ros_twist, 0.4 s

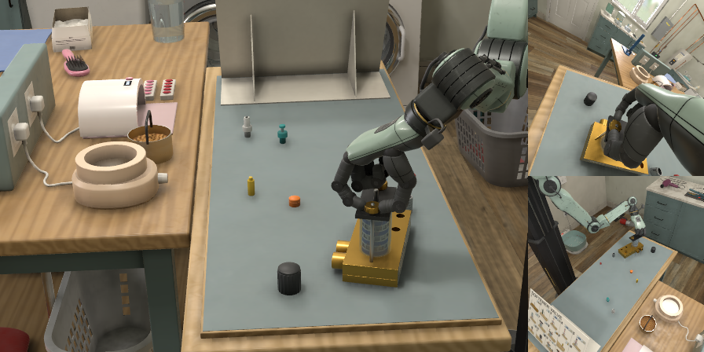R 541 324 142, 1 0 -100, 71 -71 1, 10, tips 24 35 129, 27 74 132, 8 54 75, -14 52 67. Base. Camera 1059 1447 808, -26 -86 -44, -95 31 -3

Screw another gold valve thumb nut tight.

twist: {linear: {x: 0.000, y: 0.000, z: 0.000}, angular: {x: 0.00, y: 0.00, z: 0.00}}
gripper: {position: 0.015}
thumb: {thumb_x: 0.000, thumb_y: -0.013, thumb_z: -0.001}
index: {index_x: 0.000, index_y: 0.011, index_z: -0.001}
middle: {middle_x: 0.000, middle_y: 0.000, middle_z: 0.000}
ring: {ring_x: 0.000, ring_y: 0.000, ring_z: 0.000}
cmd_vel: {linear: {x: 0.000, y: 0.000}, angular: {z: 0.000}}
